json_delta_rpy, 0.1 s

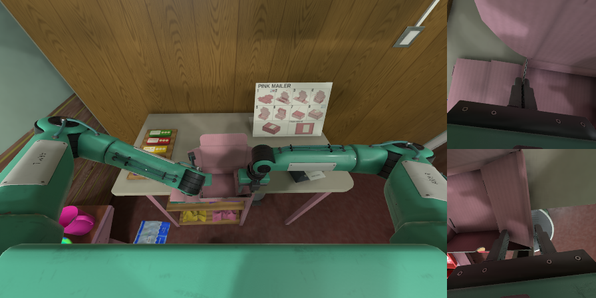R 405 -98 915, -4 13 -99, 5 -99 -13, 48. L 469 103 893, 52 1 -85, 1 -100 0, 2. Base. Head 0 50. Camera 132 0 1506, 64 0 -77, 0 -100 0

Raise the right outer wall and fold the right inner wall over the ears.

{"right": {"position": {"x": 1.3, "y": 0.8, "z": 0.0}, "rotation": {"roll": 0.0, "pitch": 0.0, "yaw": 3.5}, "grip": 0.53}, "left": {"grip": 0.00}}
